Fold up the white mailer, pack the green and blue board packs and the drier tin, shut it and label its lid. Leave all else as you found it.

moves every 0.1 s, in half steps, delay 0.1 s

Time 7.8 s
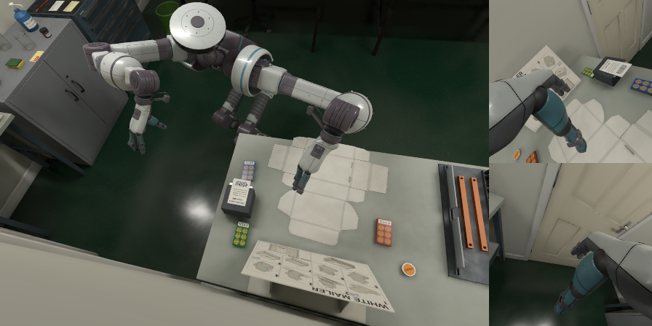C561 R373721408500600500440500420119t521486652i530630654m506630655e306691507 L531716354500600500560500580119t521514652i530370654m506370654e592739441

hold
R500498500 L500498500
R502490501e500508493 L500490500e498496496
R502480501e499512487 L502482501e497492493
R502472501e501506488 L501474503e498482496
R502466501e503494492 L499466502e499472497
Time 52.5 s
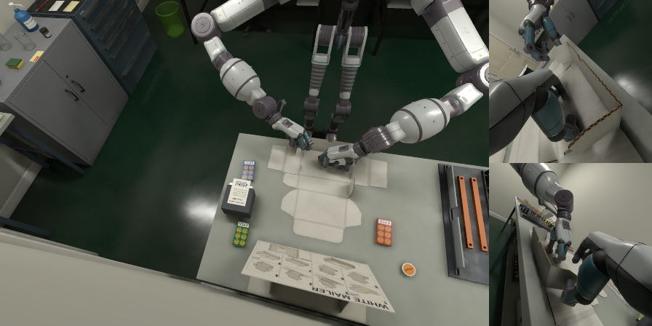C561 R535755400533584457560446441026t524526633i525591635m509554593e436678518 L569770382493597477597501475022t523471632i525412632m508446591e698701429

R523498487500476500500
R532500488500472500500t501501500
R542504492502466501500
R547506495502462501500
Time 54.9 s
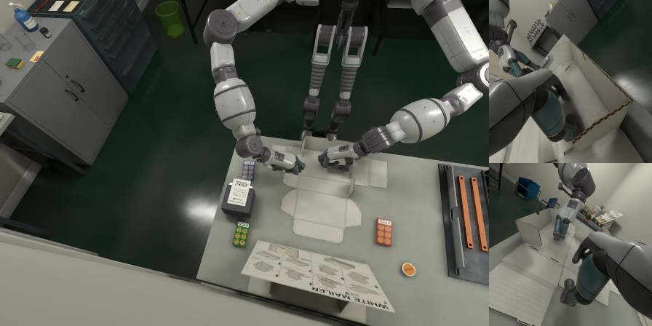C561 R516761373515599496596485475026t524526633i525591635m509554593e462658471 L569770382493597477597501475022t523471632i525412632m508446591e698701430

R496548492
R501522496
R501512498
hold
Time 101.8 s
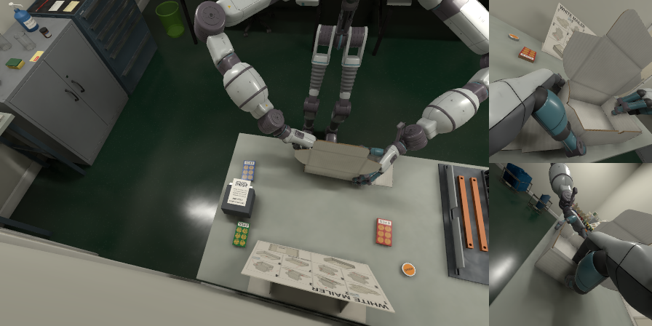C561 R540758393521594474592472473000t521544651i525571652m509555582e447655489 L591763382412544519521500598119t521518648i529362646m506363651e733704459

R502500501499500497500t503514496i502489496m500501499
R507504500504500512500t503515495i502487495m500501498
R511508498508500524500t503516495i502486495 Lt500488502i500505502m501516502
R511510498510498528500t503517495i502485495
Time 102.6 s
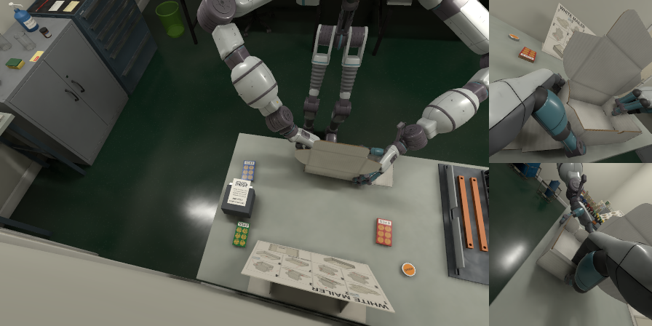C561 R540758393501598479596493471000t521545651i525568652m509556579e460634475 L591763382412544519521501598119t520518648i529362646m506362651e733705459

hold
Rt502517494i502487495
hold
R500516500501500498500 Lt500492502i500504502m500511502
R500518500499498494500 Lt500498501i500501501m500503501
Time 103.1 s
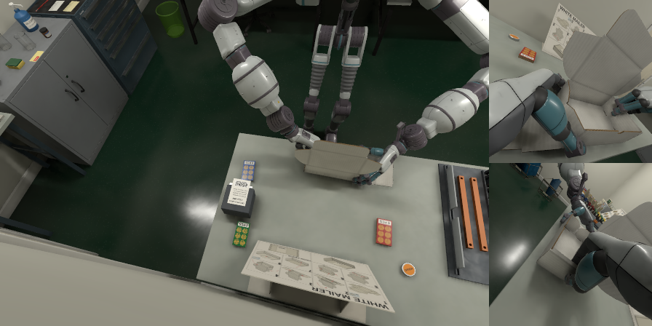C561 R540759393501598480596493471000t521546651i525569652m509556579e460634475 L591763383412544519521501598119t520518648i529361646m506362651e733705459

R498522499497498491500t503515495i502489496 Lt500501500i500500499m500499500
R498528499498498492500 Li500499499m500499499
R498534499 Lt500501499i500499499
R499536497 Lt499501499i500499499m500500499
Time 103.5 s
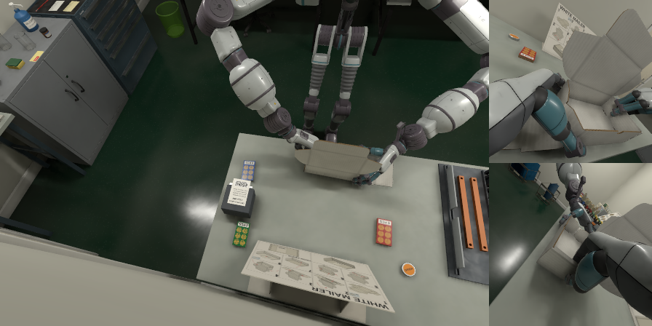C561 R540760393506597478595488472000t521546651i525569652m509556578e457640478 L591763383412544519521500598119t519519648i529360645m506360650e733704458

R501544498 Lt498501499i500499499m500499499
R498550499 Lt501501499
R498552499 Lt499500499
R497550501 Lt500500499m501501500
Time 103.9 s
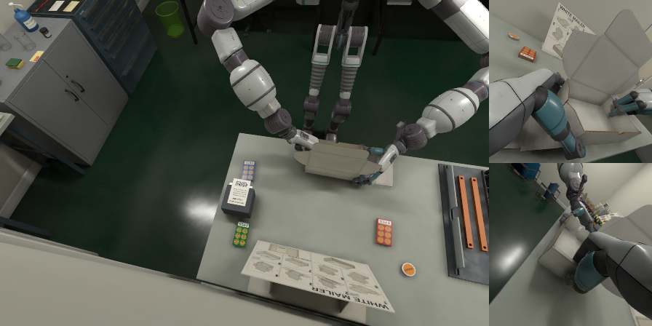C561 R541761392505597477595489472000t521544651i525568652m509557576e457641477 L591762383412544519521500598119t519520646i529358644m506358649e733704458

Rt502516495i501491497m500499502 Lt501500500
Lm500502500
Lm500502500
hold
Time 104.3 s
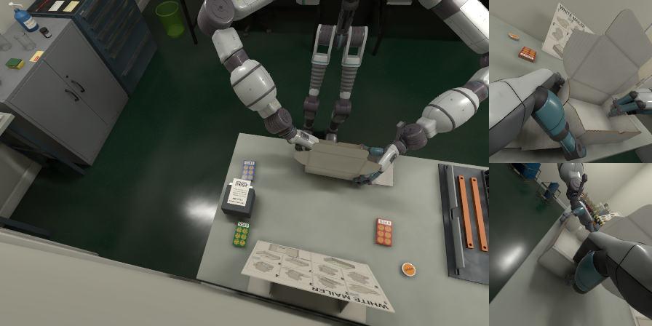C561 R541761392505597477596489472000t521543652i525567652m509557576e457641477 L591763383412544519521500598119t520521646i530357643m507359648e733704458

Li500502500
R497546501t502512497i501494498m500499502
R500534500502500494500t500503499i500498499m500500501 Li500502501m499502501
R501522498t500499500i500501500
R501512498 Lm499502501
R500500500m500500501 Lt503503499i500499499m500499499
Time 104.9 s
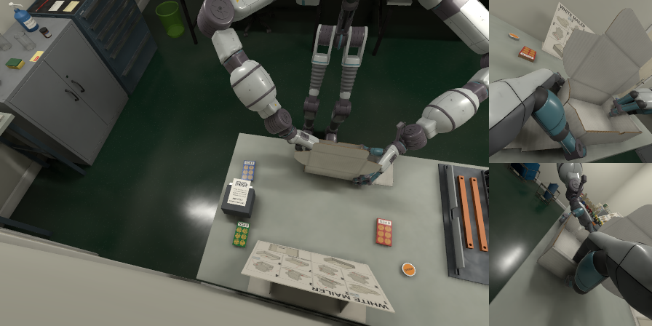C561 R541761392506597478595488472002t521540652i525568652m509557575e457641477 L591763383412544519521500598119t520521646i530359644m506360649e733704458

R500492500i500501500 Lt500510496i500491494m500495495
R501482498t500499500i499504501m500499502 Lt501517490i500484489m500489490
R500466500t501494500i499509501m500498504 Lt496512493i500487491m500489491
R499452502t501496500i499507501m500498505 L507498500t500504497i500494496
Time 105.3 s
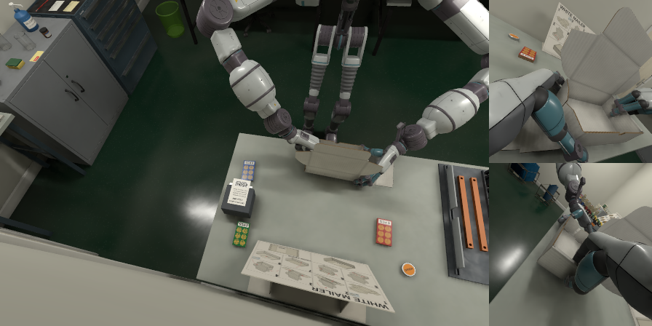C561 R541758392507597478595487472003t521540652i525570652m509557577e456638478 L591763382412544519521500598119t521535640i530347636m506353642e733704458

R502434501t501494500i499509501m500500505 L533488493t501500499
R509424497t500497501i499506502m500499505 L559478487i500502502m500499500
R534436484499500504500t500494501i499509501m500497506 L572470486t501501499i500502502
R558464474501500510500t500492501i499510501m500498506 L570466489i500503502
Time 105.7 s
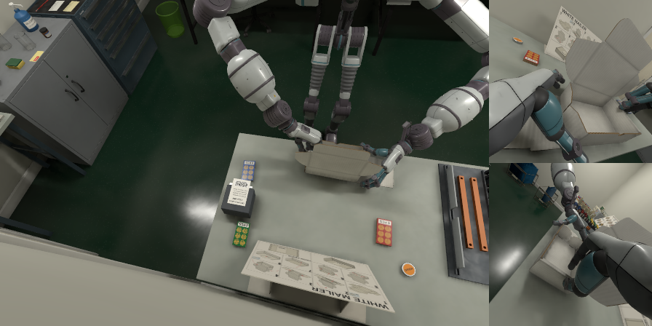C561 R542744391507597477595487472014t521533653i523581654m509555584e459626479 L599759381412544519521500598119t521537638i530345635m506347639e738704466

R574496465501500513500m500500504 L566460491i500503502
R571526466500500514500i499504500m500501506 L562456493i500502502
R548558479500500514500 L556450499
R521578490498500513500 L548450503e533458522
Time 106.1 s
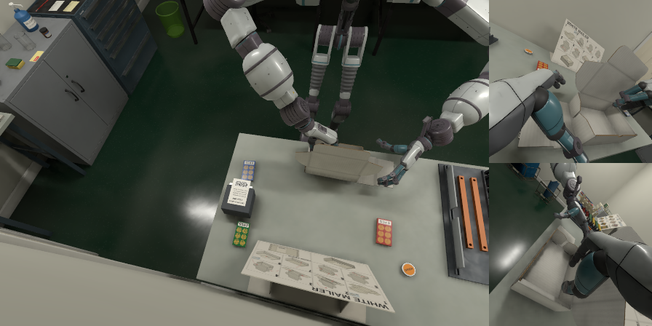C561 R557744385498597478596496473024t521526653i522590655m509554591e477619465 L613750379412544519521500598119t521537638i530348638m506347639e746699473

R506588499 L527468503
R499586502498500503500 L506488502
R497568501
R500544500
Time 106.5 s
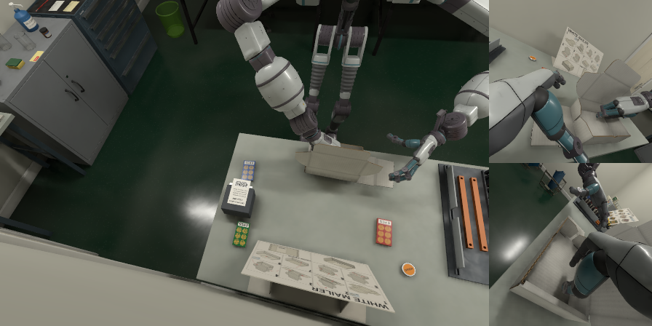C561 R558762385493597477596500472025t521526653i522590654m509554593e481629458 L618744380412544519521500598119t521537638i530348638m506347639e748695474

R502532501
R501536503i500501501
R499538502
Ri500503501
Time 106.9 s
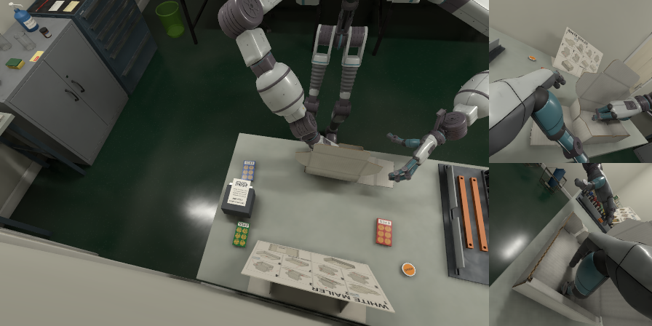C561 R558764384493597475596500472026t521524653i522587654m509554593e481630458 L618743381412544519521500598119t521537638i530348638m506347639e748695474

Rt501503500
Ri499505501
Rt501504500
Ri499505501
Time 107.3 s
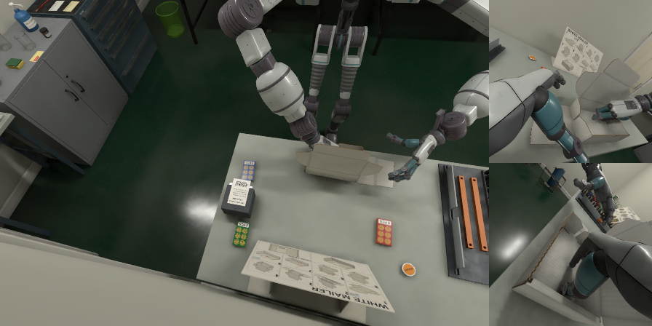C561 R558764384493597475596500472026t521524653i522588654m509554593e481630458 L618744381412544519521500598119t521537638i530348638m506347639e748695474

Ri499506501 L498504492
Rt501505500 L501504488
Rt502505500i499506501 L501504488
Ri499507501
hold
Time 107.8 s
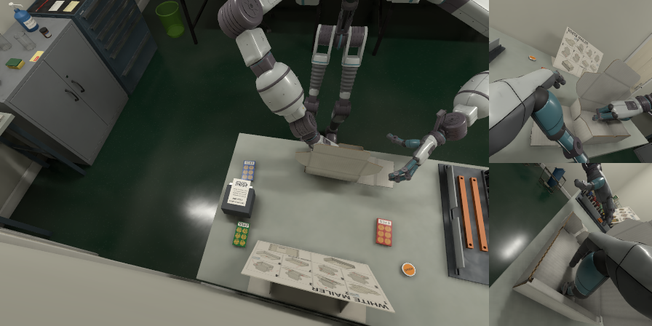C561 R558764385493597475596500472025t521525653i522588654m509554593e481630458 L618744380412544519521500598119t521537638i530348638m506347639e748696474

Rt502505500i499507502
hold
Ri499507502 Lt500498502i499503503m500509503
R499538502i499508501 Lt501492507i496510509m500544504
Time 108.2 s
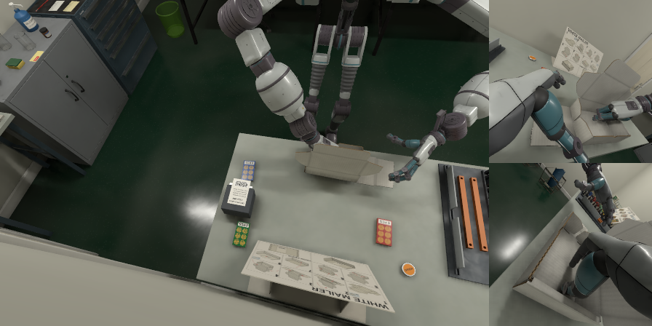C561 R558764385494597475596499472025t521525653i522588655m509554593e480631458 L618744380412544519521500598119t521536639i529349639m506349640e748696474

Rt503506500i499509501 Lt502485510i494514511m501582482
Lt499481511i493513509m502582460
Lt501485507i496514507m503552454
Ri499509501 Lt501491504i498510504m502519470
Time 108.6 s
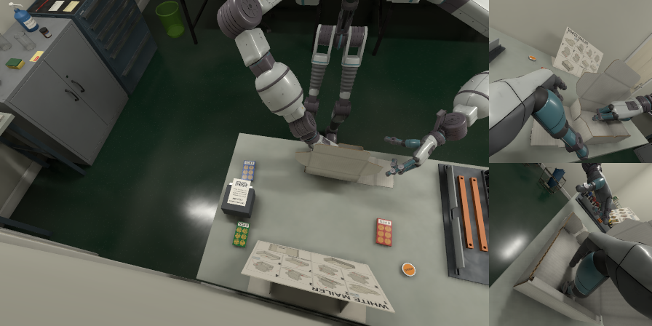C561 R558764385493597475596499472025t521526653i522589655m509554593e481630458 L618744380412544519521500598095t522518650i522364650m508440607e748696474

Lt500496502m501505487
Lm500501495
Ri499509501 Lt499499500
Rt504505500
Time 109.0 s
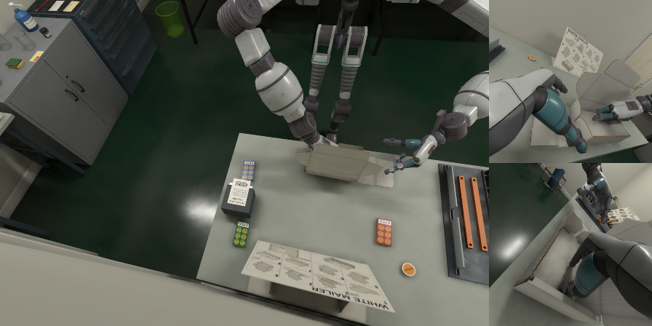C561 R558764385493597475596499472025t521526653i522589655m509554593e481630458 L618744380412544519521500598086t522514652i522370653m508445593e748696474

hold
Ri499510501
Rt504504499 L500506493t500495501i500509502
R502536501 L505514482495508497500t500492502i500512502
R502532501 L510522471487516494500t500489502i500514502
L508520469483522493500t500488501i500511501
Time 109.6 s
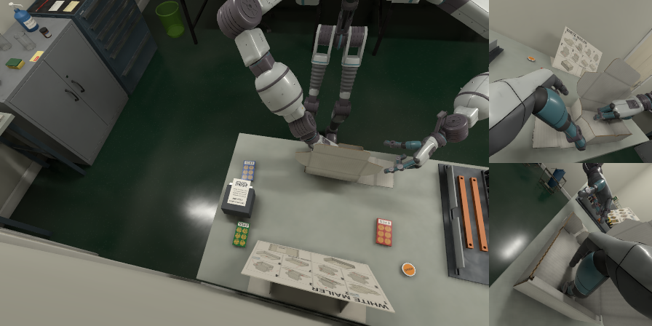C561 R557764385494597475596499472025t521526653i522589655m509554593e480631458 L619746377415548523529506596070t522505654i522384655m508445593e746700474

R503530499 L503514478479526491500i499511500
L499510483478528490500i499511499
Rt504504500 L499508483478528490500t499498498i500510495
Ri499511500 L500510486478528490500t499495499i501509489
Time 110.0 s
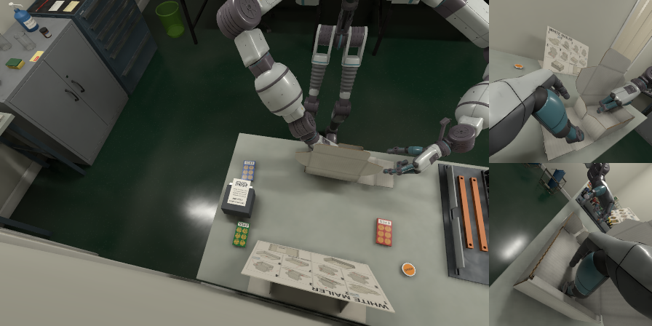C561 R557764385494597475596499472025t521526653i522589655m509554593e480631459 L620748374424558530548518586054t522497653i521398652m508445593e740707470

Rt505504500 L500510486478528490500t500492500i503509485
L500510486478528490500t500492498i503509485
Rt503503500i499508501 L500512486478528490500t501490492i502504492e474504471
Rt501504500i500499501m500500499 L499512487478528490500t502488484i501503496e474502471
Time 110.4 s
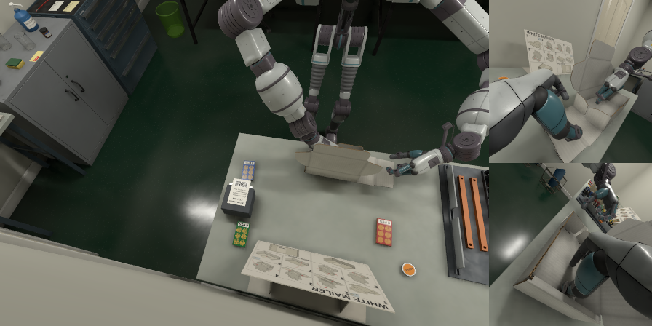C561 R557764385493597476596500472025t521526653i522590654m509554593e481630458 L621750373434568533564526573040t522487651i525408636m508445593e735709465

R502530501503500499500t501508499i501495500m500500496 L499510487478528490500t502489482
Rt501509499i501493500 L501512488479528488500t501492489i500500499
Rt501508499i501495500m500500496 L502512489479528488500t499498501i500504499m500501498
Rt501504500i500497500m500500496 L499512490478528490500t500502502i500501500m500501500
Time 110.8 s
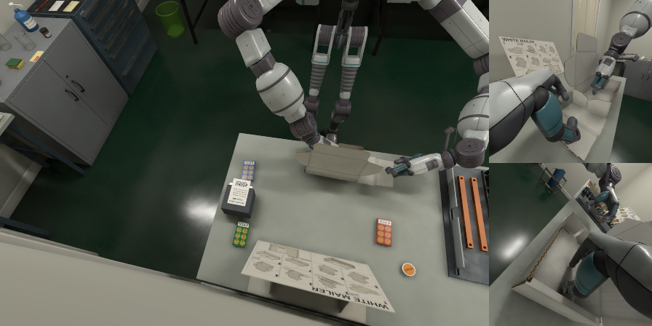C561 R558764384494597476596499472020t520529653i522586654m509554589e481630458 L622752371447578534579531553028t524475636i525409635m508445593e729710459

Rt501501500i500499500m500500496 L499512490478528490500t501499497
Rt501500500i500501500m500500496 L500512493476528489500t501497497i500502500m500500499
Rt502499500m500500499 L503512492477528487500t500500497i500499500m500499500
Ri500501501m500500501 L502514494479528488500t500501499i500499500
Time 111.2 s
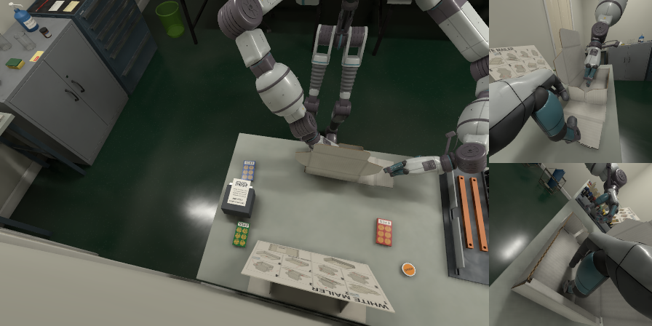C561 R558764384494597476596499472020t520530652i522587654m509554584e481631458 L623754370462588528591531527026t524475634i525411635m508446592e725710454

Rt502498501m500500503 L500514493478528490500t500499498m500500501
Rt501498501i499502501m500500504 L503518495478528490500
Rt501498501 L503516495478528490500e489488481
Rm500500503 L503518499479528488500
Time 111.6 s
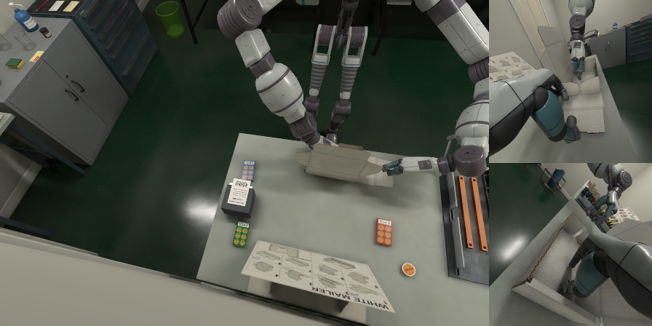C561 R558764384494597476596499472020t520530653i522587654m509554588e481631458 L624757369473594519596527503025t524474633i525410635m508446593e721709450

L504520501477528487500
Rm500500502 L503522502478528490500
L503522502478528490500
L506536502482524491500
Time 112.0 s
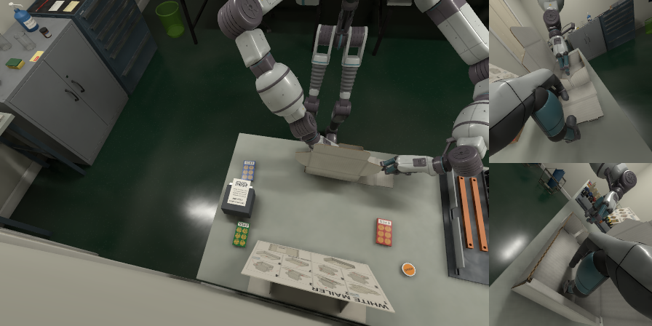C561 R558764384494597476596499472020t520530653i522587654m509554590e481631458 L625761370482598509597519482025t524474633i525410635m508446593e720708448

L507552500486518493500
Rt502497501m500500501 L506554499
L502540497
Ri500503501 L499522497
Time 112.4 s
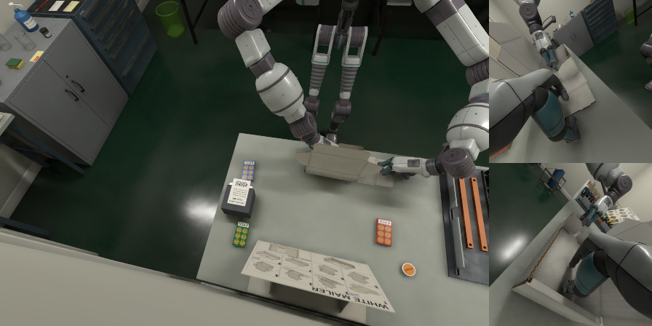C561 R558764384494597476596499472019t520530653i522587654m509554591e481631458 L627770370486599504595514473025t524473632i525410635m508446593e718711448

Lt500501501
hold
Lt500502502
L497512498
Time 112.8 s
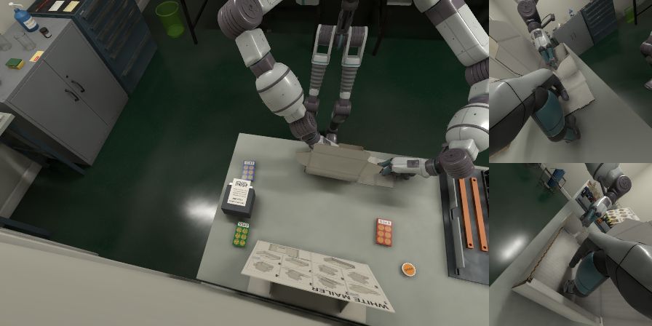C561 R558764384494597475596499472019t520530653i522587654m509554591e481631458 L627770370487599503595514473025t524473632i525410635m508446593e718710448

L493510500
L486508503502500501500t500502502
L479508506t500501502
L477510506t500501502
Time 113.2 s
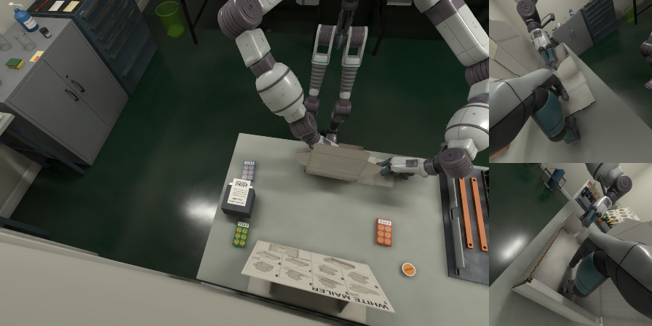C561 R558764384494597475596499472019t520530653i522587654m509554591e481631458 L625770371487599503595513473026t524474633i525410635m508446593e718711448

L483510503
hold
hold
L493512500t501500501
L490512501
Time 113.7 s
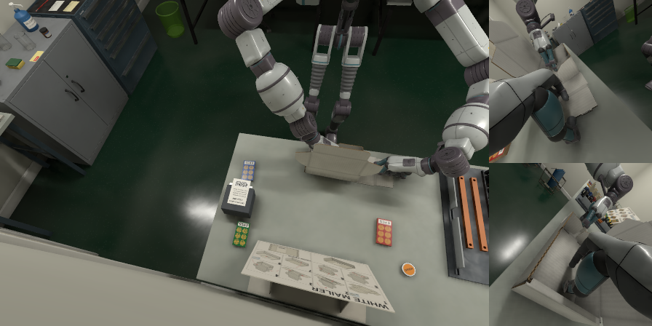C561 R558764384494597475596499472019t520530653i522587654m509554591e481631458 L623769372487599503595513473027t524475634i525410635m508446593e717711448

Lt501499501
hold
Lt501498500
Lt501497500
hold
L490512501
L487512501t501496499
L486512503
Lt501495499
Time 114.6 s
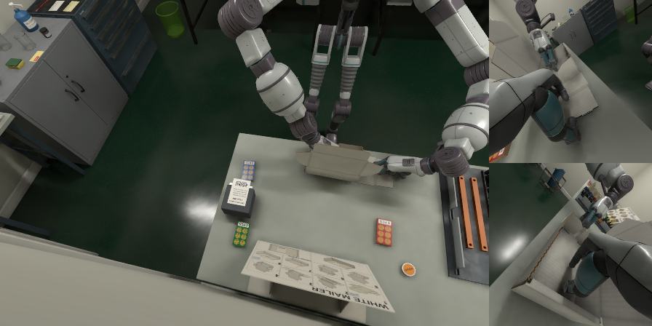C561 R558764384493597475596499472020t520530653i522586654m509554591e481631458 L623769372488599503596513473028t524476634i525410635m508446593e717711448

hold
Lt501494499
L487510501
L488502499504500505500t501493498
L487492498505500511500e500498500
L487484498504500515500e501500503
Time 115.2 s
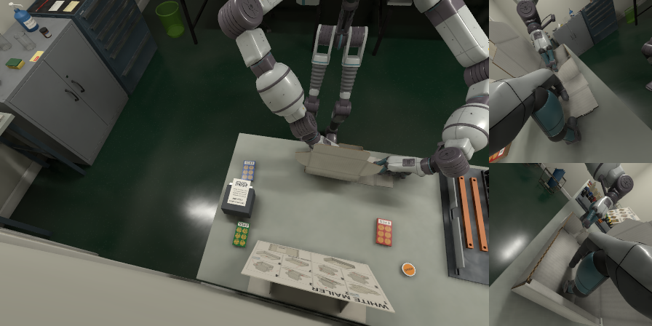C561 R558764384493597476596499472020t520529653i523586654m509554591e481630458 L622769371485599504595516473028t525476634i525410635m508446593e717711448

L489480498505500518500t500492497e501506506
L490484501507500522500t499492497
L490484501509500523500t499492497
L486480500508500520500
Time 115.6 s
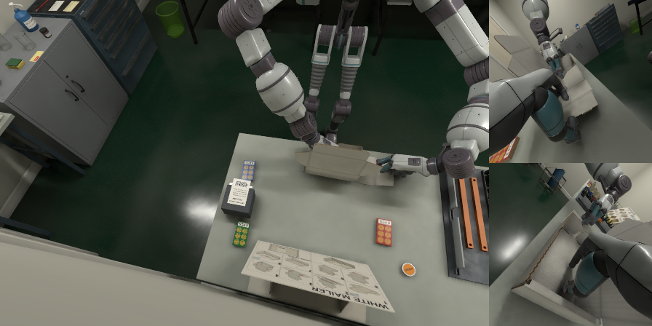C561 R558764384493597476596500472020t520529653i523585654m509554591e481630458 L622763372471595507592530474026t525474633i525410635m508446593e718712450

L480478501506500516500t499493498
L472476506
L464476507t498494500
L453478509501500496500
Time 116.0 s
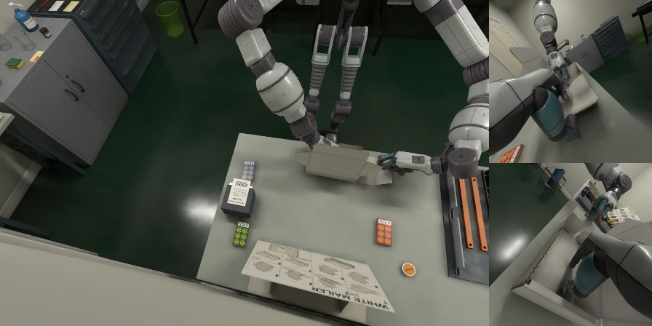C561 R558764384493597476596500472020t520529653i523585654m509554591e481630458 L618757373465593509590537474023t525471631i525410635m508446593e718713450

L446484512499500490500t499497502
L443490513497500486500t499500501e486486478
L452496511496500485500t500501501
L491508499t500502501
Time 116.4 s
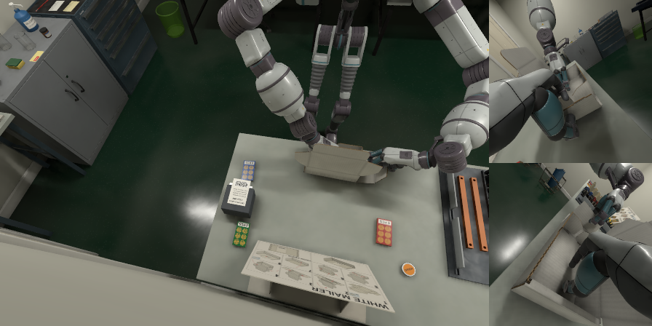C561 R558764384493597476596500472020t520529653i522586654m509554591e481630458 L608754375474596507593527474022t523470633i525410635m508446593e715711446

L535518487502500501500
L561524481503500507500t501501501
L568524478503500507500t501501500
L568524478503500507500t501502500
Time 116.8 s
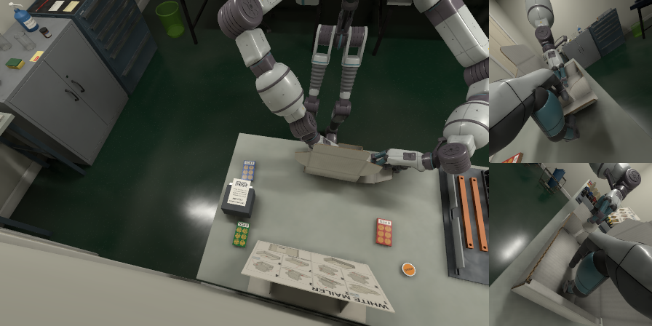C561 R558764384493597476596500472020t520529653i522586654m509554591e481630458 L618758373471595508592530474024t524472634i525410635m508446593e718711449

L559528479503500507500e514498512
L536546486
L510560492
L487550501
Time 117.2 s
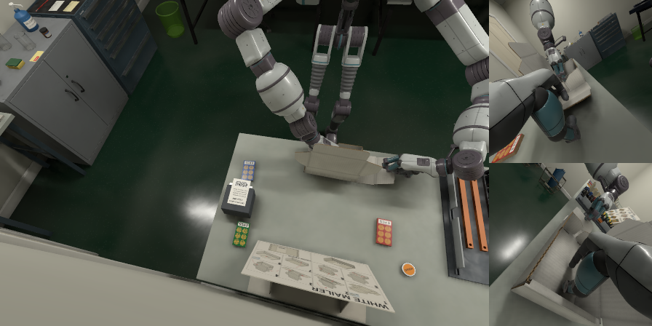C561 R558764384493597476596500472020t520529653i522586654m509554591e481630458 L626767371468594509591533474025t524474634i525410635m508446593e718713451

L473520504
L457508510
L448502513
L453478512498498503500t500500499
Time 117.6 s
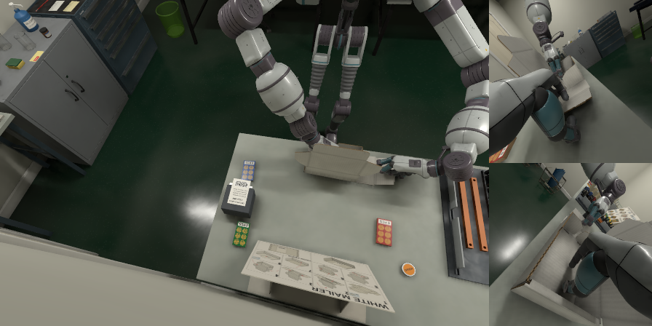C561 R558764384493597476596500472020t520529653i522586654m509554591e481630458 L619767373469595509591532474026t524474634i525410635m508446593e716715450

L467450509494496506500e519488503
L477432509491496506500e527478506
L475434512493498507500e523482506
L464440514492496509500
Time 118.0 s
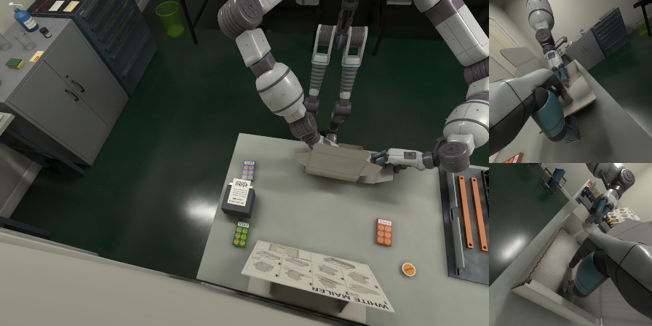C561 R558764384493597476596500472020t520529653i523586654m509554591e481630458 L613754375466594502591534474026t524474633i525410635m508446593e720712451

L455452518492496509500
L451454520492496509500
L447460522490496508500
L442472529488494507500t500500501
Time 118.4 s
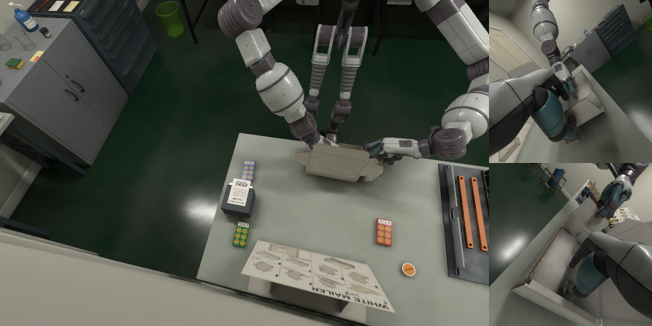C561 R558764384493597476596500472020t520529653i523586654m509554591e481630458 L603744380461592494590537475026t524474633i525410635m508446593e722711452

L439482534489494505500
L440494537488496504500e502504504
L441504538487496501500t500499500
L448516538486496496500
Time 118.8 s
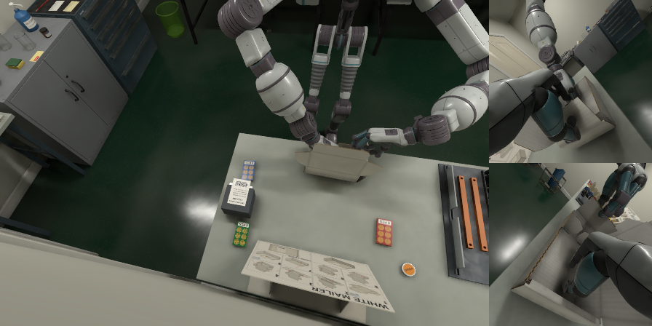C561 R558764384493597476596500472020t520529653i523586654m509554591e481630458 L590741387460590484590536475026t524474634i525410635m508446593e722712453

L458528537487496491500
L482542524487498479500
L502550511490500472500
L504544501494500479500t501500500
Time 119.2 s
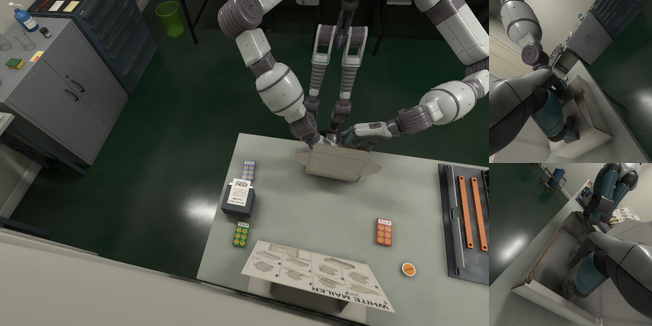C561 R558764384493597476596500472020t520529653i522586654m509554591e481630458 L586748393473593475594520473024t523472633i525410635m508446593e720712451

L498534499
L497524498t502503501
hold
Lt504504502
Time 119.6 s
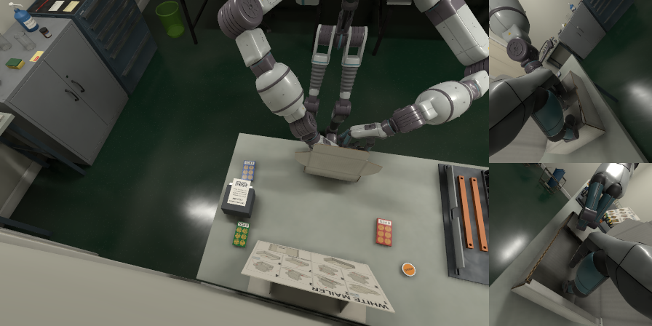C561 R558764384493597476596500472020t520529653i522586654m509554591e481630458 L585751393477594474595516473023t522472632i525410635m508446593e719712451

Lt504504502
hold
Lt505504502
Lt505503502
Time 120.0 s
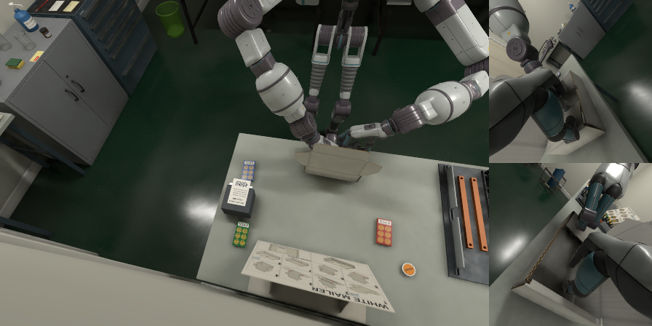C561 R558764384493597476596500472020t520529653i522586654m509554591e481630458 L585751393477594474595516473026t523474633i525410635m508446593e719712450

Lt505503502
Lt505502502
L501508496
L501496496
